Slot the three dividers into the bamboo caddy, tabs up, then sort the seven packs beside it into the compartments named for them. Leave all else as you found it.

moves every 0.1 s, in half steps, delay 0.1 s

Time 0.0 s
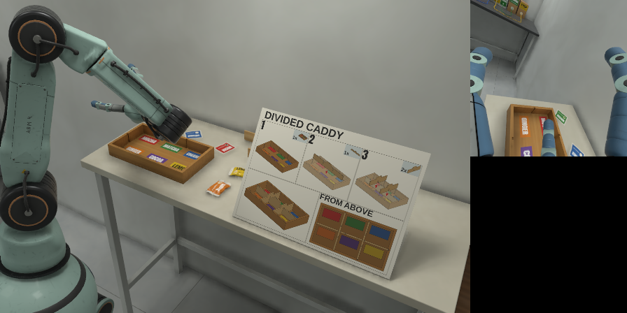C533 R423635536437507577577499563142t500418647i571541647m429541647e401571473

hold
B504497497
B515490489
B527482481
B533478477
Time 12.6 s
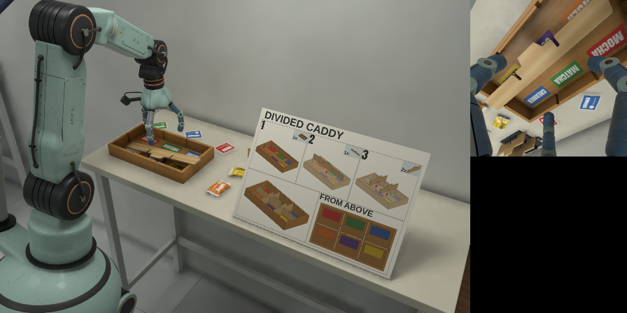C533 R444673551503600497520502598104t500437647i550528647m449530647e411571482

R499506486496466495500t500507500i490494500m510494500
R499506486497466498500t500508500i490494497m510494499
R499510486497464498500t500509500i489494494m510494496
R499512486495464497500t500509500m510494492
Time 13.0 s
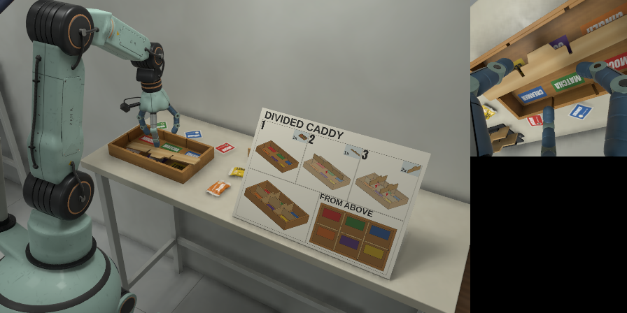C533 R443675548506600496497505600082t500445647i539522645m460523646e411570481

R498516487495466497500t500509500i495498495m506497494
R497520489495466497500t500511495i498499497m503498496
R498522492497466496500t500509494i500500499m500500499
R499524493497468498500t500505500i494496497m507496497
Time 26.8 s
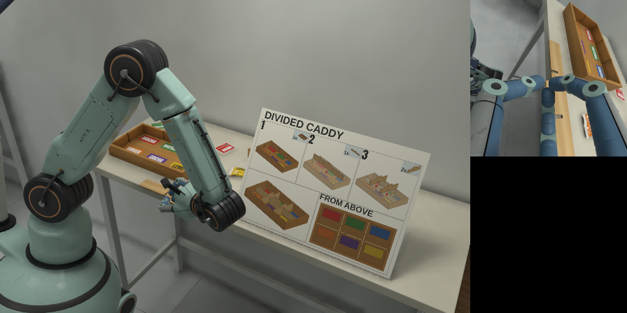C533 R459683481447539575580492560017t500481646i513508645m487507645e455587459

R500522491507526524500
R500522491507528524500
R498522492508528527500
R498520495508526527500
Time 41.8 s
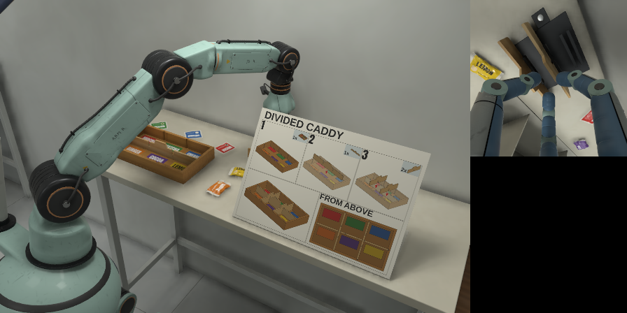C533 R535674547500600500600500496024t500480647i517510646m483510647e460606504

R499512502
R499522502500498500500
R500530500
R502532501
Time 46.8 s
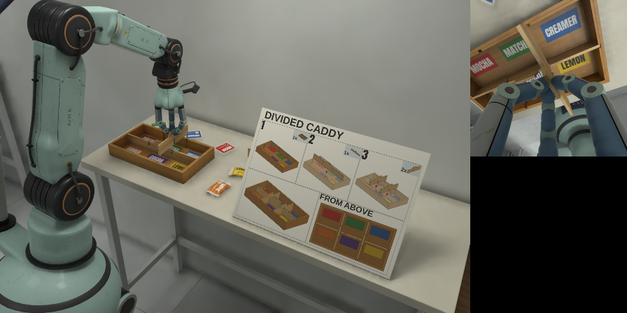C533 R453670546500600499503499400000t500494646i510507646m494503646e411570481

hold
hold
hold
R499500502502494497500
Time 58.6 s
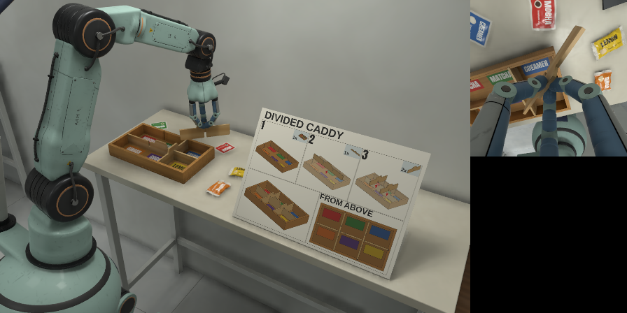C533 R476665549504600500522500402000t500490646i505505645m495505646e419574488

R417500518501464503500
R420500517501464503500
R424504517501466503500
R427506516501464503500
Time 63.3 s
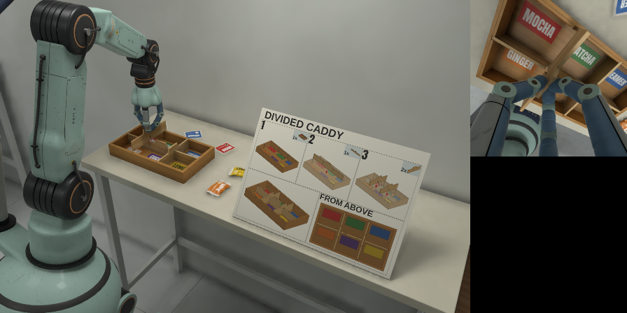C533 R434673558498600502587503450000t500489647i504505644m494504646e411571484

Rt502523486
Rt502523486
R500500500499498502500t502523486m518481483
R499500502496492503500t502523486
R501502503495488504500t502523486
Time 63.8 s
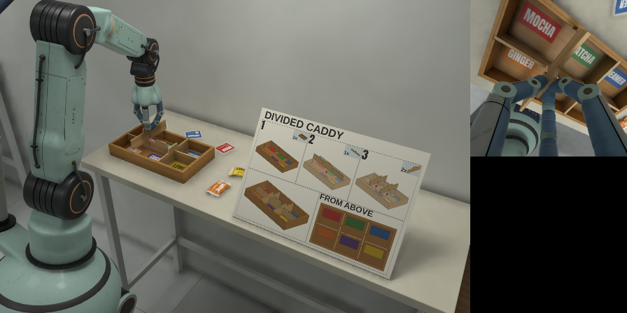C533 R434673558497600501587503452000t500489647i504505644m494504646e411571485

R502504501497490505500t502523486
R500508500t502523486
R500510500t502523485
R500510500t502523485
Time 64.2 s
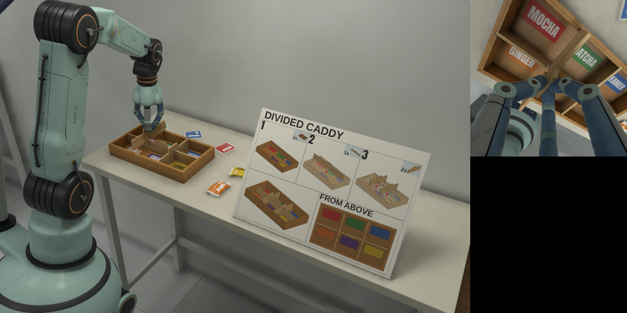C533 R434674558494600499590505457000t500489647i504505644m494503646e412572486

R500508500t502523485
R500508500t502523486
R499512497t502523486
R499512497t502523486
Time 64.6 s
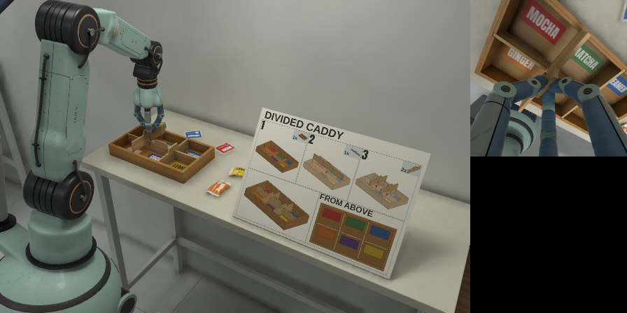C533 R434676559494600499590505457000t500489647i504505644m494503646e412572487

R499508497t502523485
Rt502523485
Rt502523485
Rt502523485
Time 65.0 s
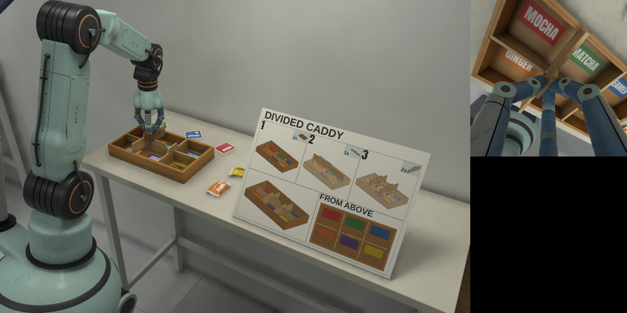C533 R434677558494600499590505457000t500489647i504505644m494504646e413572488

R500502500t502523485
R498508499504500497500t502523485
R497514496506498494500t502523485
R497520496506498494500t502523486m524486480
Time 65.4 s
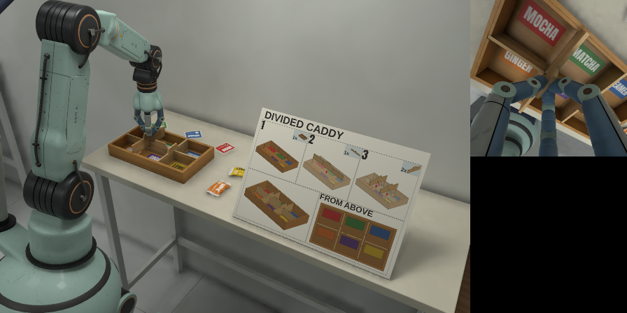C533 R434679558496600501590504457000t500489646i504505644m494504646e413572487

R498524499t502523486m523486481
R500522500t502523486m524486480
R500516500t502523486
R500510500t502523486
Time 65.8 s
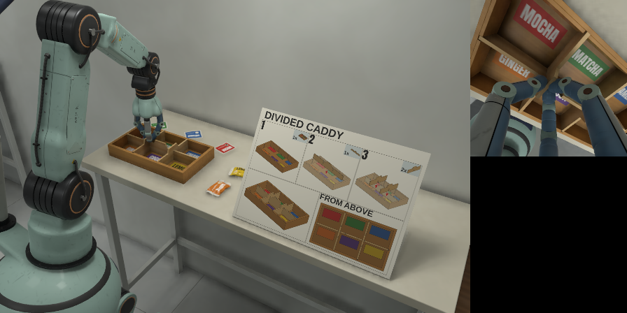C533 R434683558498600502590503457000t500490646i504505644m494504646e413572488

Rt502523486
Rt502523486
Rt502523486
Rt501518490i485489488m519489486
Rt500506497i494496496m507496496
Rt500499500i501500500m499500500
Rt500497500i502501500m497501500
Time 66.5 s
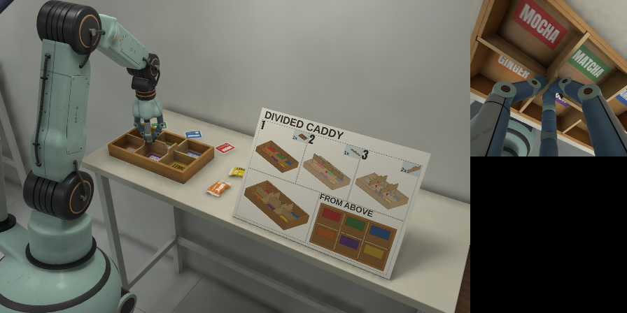C533 R434684558498600503590503457002t500489647i505506645m494504646e413572488

Rt500495500i504502500m496502500
Rt500491499i509504500m491505500
Rt500490500i509503502m490506501
Rt500491500i508502502m489506501
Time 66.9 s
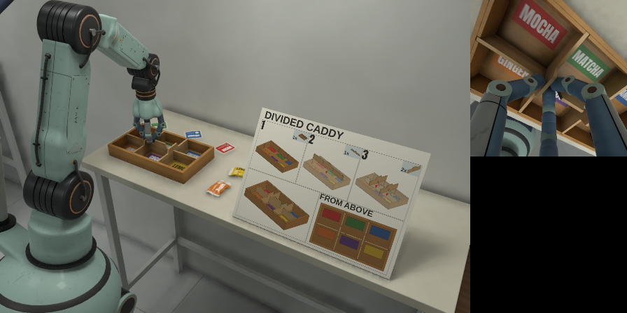C533 R434684558498600503590503457010t500484646i509508645m490506645e413573488

R500498500m495502501
R499482502499498502500m499500500
R501466507500492504500t500493500i509505500m494503500
R501462531502482508500t500486500i517509500m486508500
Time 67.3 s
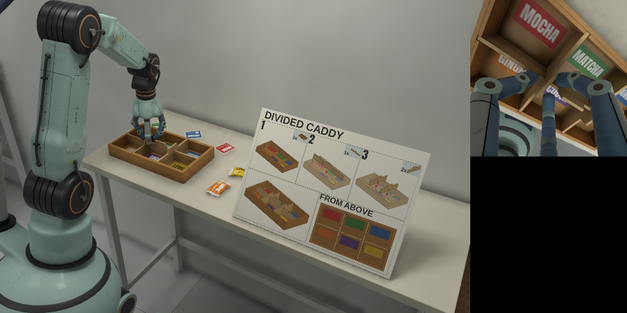C533 R434681558497600502591504459028t500475646i517510647m481511647e412572487

R503468557503472511500
R505482585504466514500t500493500
R506498600504466514500
R509512608502466513500i501501500
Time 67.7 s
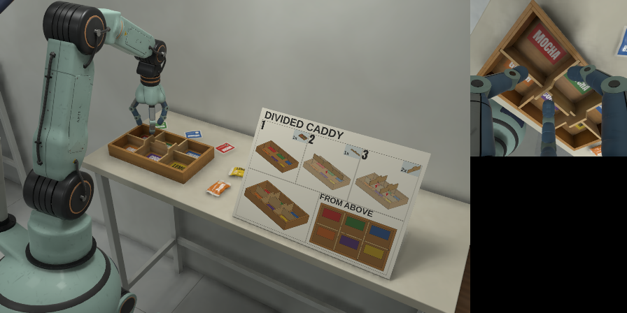C533 R434676572488599503597513479059t500462646i532518647m468518647e417578499

R511522607500468512500
R511534600501466510500
R506540588502466508500
R501538564501468507500
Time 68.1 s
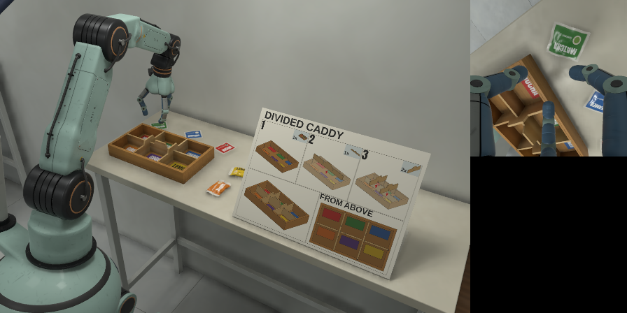C533 R436680592480598499598520501060t500462646i533519647m467519647e422589516

R495530541500472504500
R495516518501484503500
hold
hold
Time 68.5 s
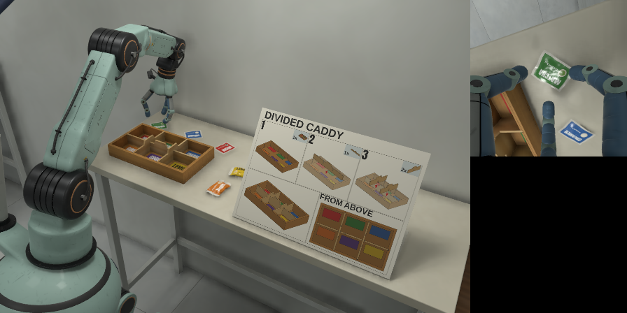C533 R436686602477597494595524520060t500462646i533519647m467519647e424599527

hold
R491506500
R480514498
R480520498500498500500
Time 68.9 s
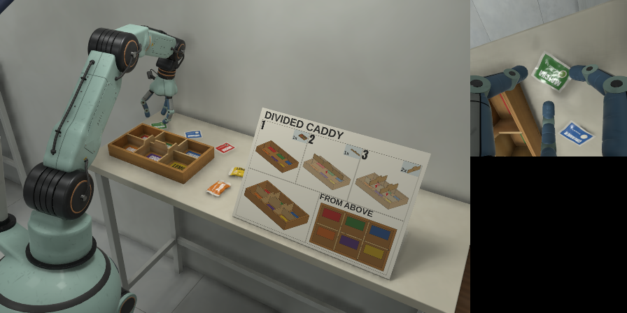C533 R435687602477597495595524520060t500462646i533519647m467519647e424599527

R487524499
R491526500500498500500
R496520500t500505500i495497500m505497500
R500512500t500511500i490494500m510494500
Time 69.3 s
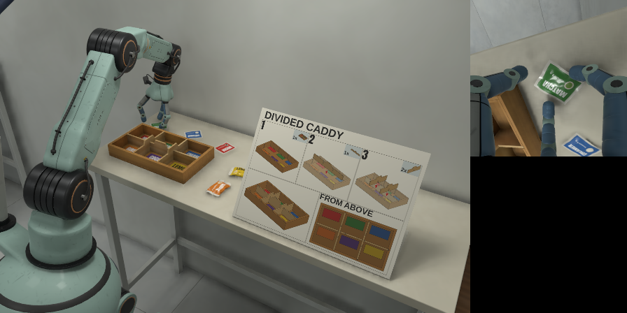C533 R432692601477597494595524521060t500462646i533519647m467519647e423600528

R504506500t500511500i490494500m511494500
R504504500t500511500i489494500m511494500
R504504500t500511500i489495500m511494500
R503504502t500511501i489494500m511494500
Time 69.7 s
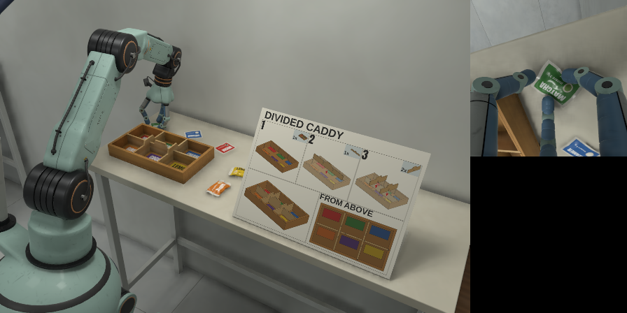C533 R432693601477597494595524521033t500476646i522512647m479512647e423600528

Rt500502500i497499499m503499499
R502504501t500504499i494497498m506497498
R504504500t500504498i494497498m506497498
R504502500
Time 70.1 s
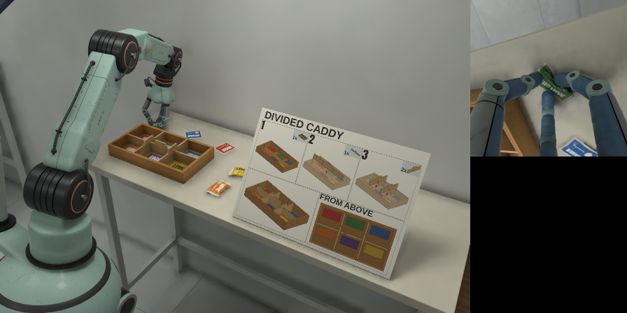C533 R433694602477597494595524521017t500483646i514508646m486507646e423601528

R503500502
R503500502
R504502500t500501500m502500499
R504502500
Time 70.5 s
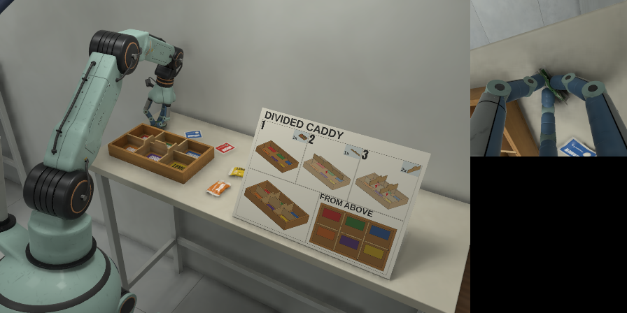C533 R434694602477597494595524521009t500486645i510505645m490505645e424601529

hold
R503500502t500501500
R503500502i499500500
hold
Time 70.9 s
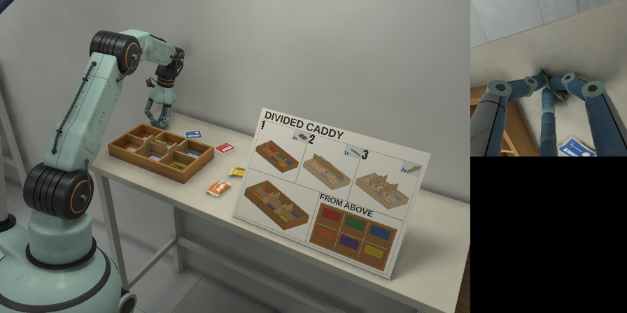C533 R434694602477597494595524521008t500487645i510505645m490505645e424602529

Rm501500500
R500492500t500501500
R500482500
R500472500m502499500
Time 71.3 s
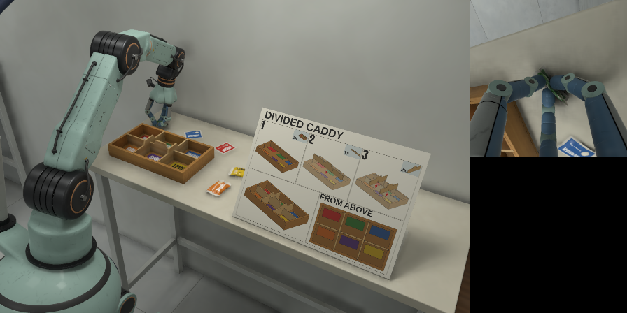C533 R435693602477597494595524521007t500487645i509505645m491505645e424602529

R500468500i499499500
R500468500t500501500
R502470501i498499499
R500482500m502499499
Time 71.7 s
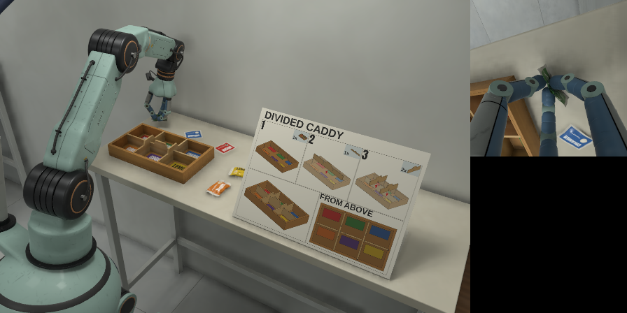C533 R435686602477597494595524521005t500488646i509505645m492505645e423599527

hold
R500500500t500501500
hold
hold
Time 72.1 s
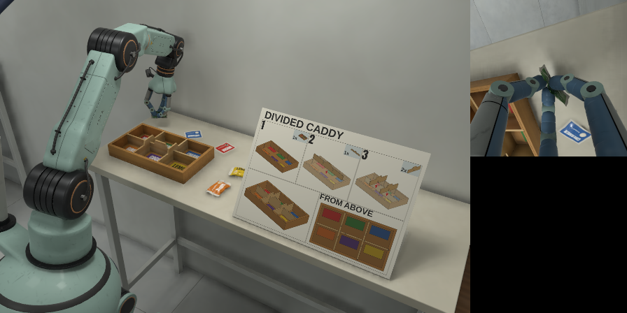C533 R435685602477597494595524521004t500489646i509505645m492504645e423599527

Ri498499500
R501498498
R503484490501500494500
R505470478503502490500t500501499
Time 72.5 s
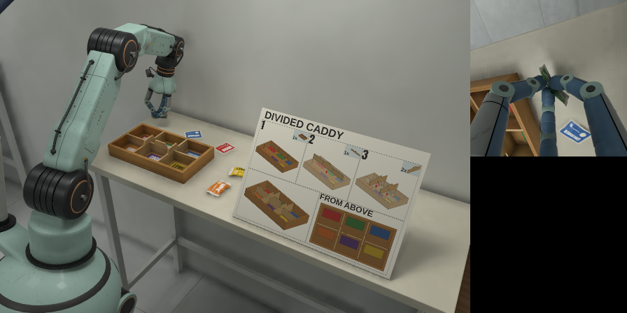C533 R435684602477597494595523521004t500489646i509504645m492504645e423598526

R512462450503504486500
R521464422504504481500
R526470409504504481500t500501500
R528476401503504483500
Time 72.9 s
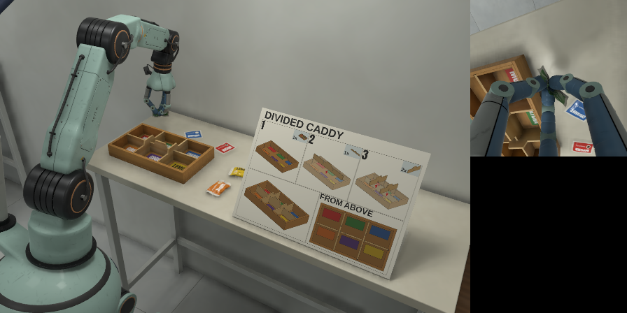C533 R438678592487599497597513520004t500489645i509504645m492504645e420588516

R529486399502504485500m502499499
R529496399500504484500
R526514409502504480500i497499499
R521528420502504480500
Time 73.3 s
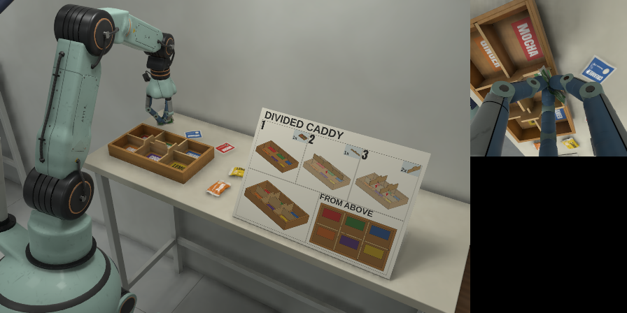C533 R444675571499600500599501517004t500490645i509505646m492504645e416576497

R513538452502504485500
R505542482500502491500
R501542498
R500534500
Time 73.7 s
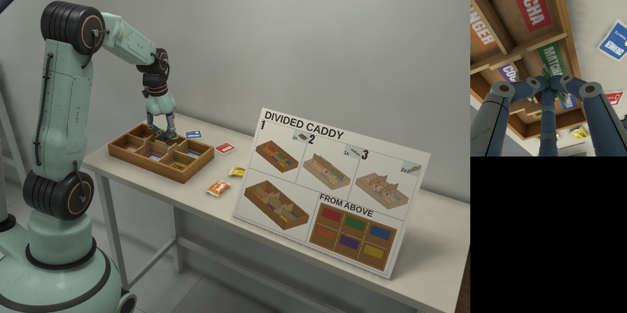C533 R448682559510600502599490514004t500490645i509505646m492504645e414573490

R500520500t500499500i500500499m500501500
R500504500t500495501i504503500m495503501
R500492500t500488501i510507501m489507502
R500484500t500493501i507504501m493505502
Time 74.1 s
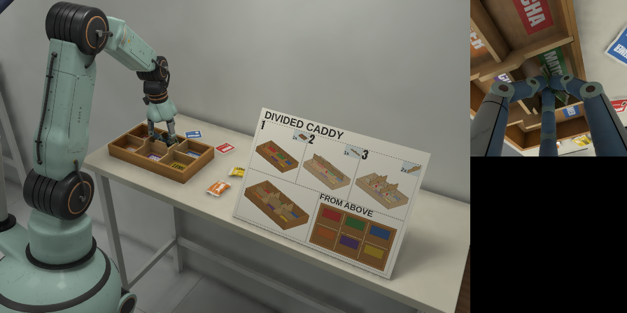C533 R448687559510599501598490514009t500486646i511506646m490506645e415574492

R500482500t500486501i513508501m486508501
R499484502t500490500
R499490502
hold
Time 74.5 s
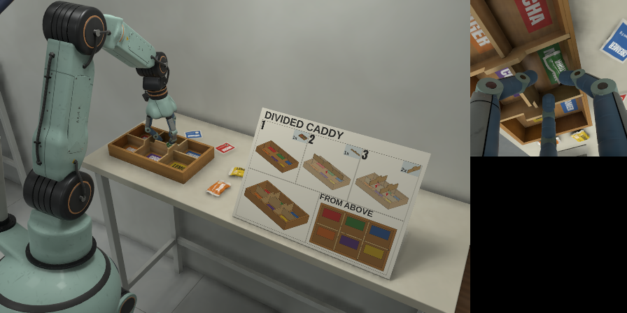C533 R448683559510599502598490514039t500472647i524514647m476514647e414574491

Rt500499500
hold
R501498498501502498500t500497500i503501500m498501500
R500488500504506497500
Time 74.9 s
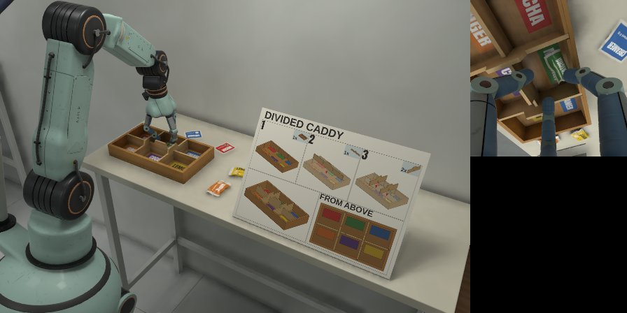C533 R448683559510599502598490514044t500470647i526515647m474515647e414574491

R501476503505512496500t500495500i505502500m496503500
R506472510508520493500t500494500i506503500m494504500
R511478517512526491500
R516486525513530489500
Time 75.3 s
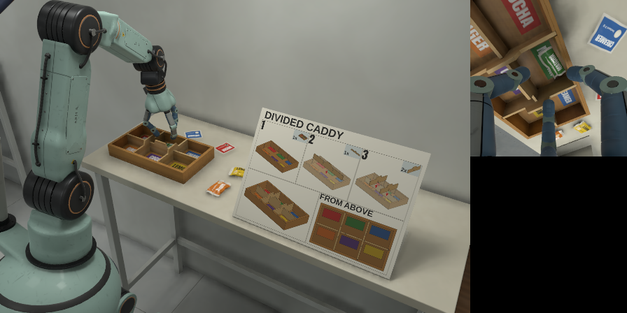C533 R449678561515599505599485502056t500464647i531518647m469518647e413572488

R520492534514530487500
R525500541514530487500
R528504545513530489500
R530508549513530489500
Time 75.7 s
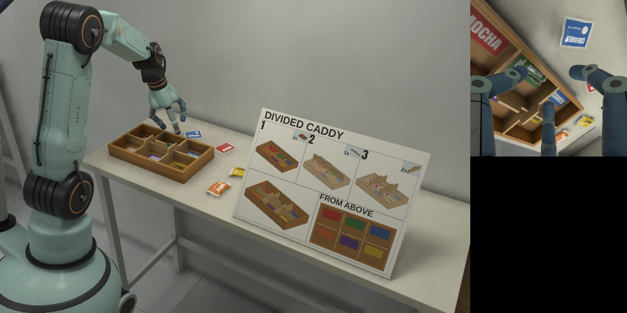C533 R455677570526596511594477475060t500462647i533519647m467519647e414574492

R532512550514530487500
R532516550514530487500
R532516550514530487500
R529516546514530487500
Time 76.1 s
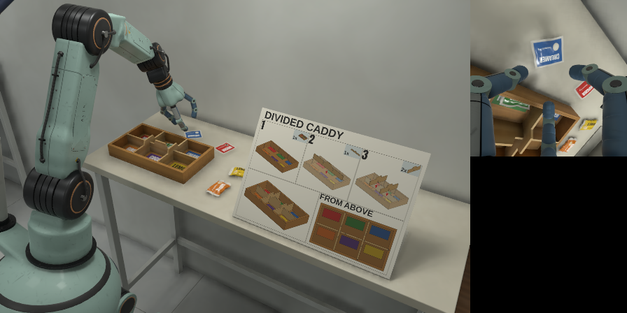C533 R461680579536593512585473455060t500462647i533519647m467519647e416577499

R525518541514530487500
R521516532514530487500
R518516526514528487500
R512514516513526489500
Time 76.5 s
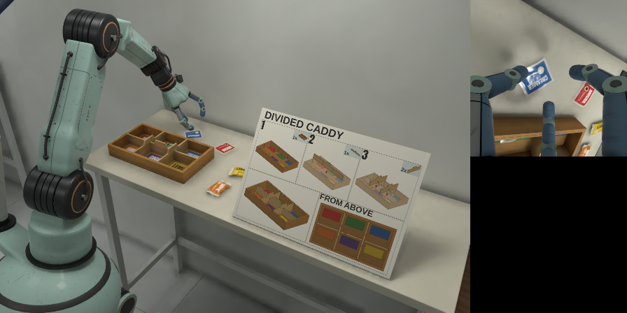C533 R467683588547588512570472434060t500462647i533519647m467519647e417582508

R507512508512524491500
R503506504507516492500
hold
hold
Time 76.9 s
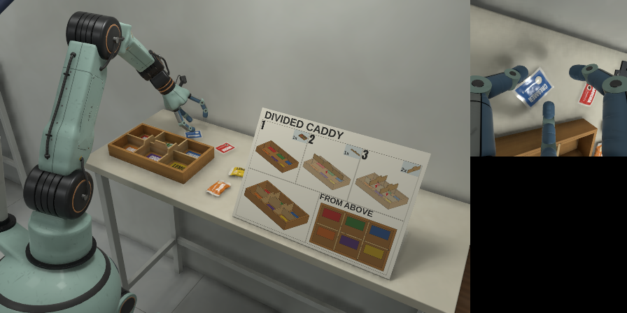C533 R468685589554584510557472423060t500462647i533519647m467519647e417585512

hold
hold
R503506490500498500500
R505516482502496501500
R504522484502496501500
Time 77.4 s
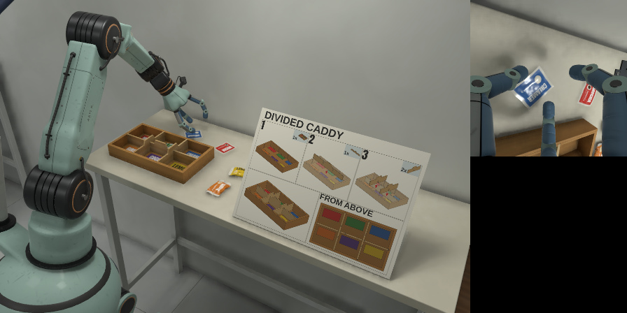C533 R469686588554584511559473424060t500462647i533519647m467519647e418585512

R503526490500496500500
R501524494
R501520498t500506500i494497500m506497500
R500512500t500512500i488494500m511493500
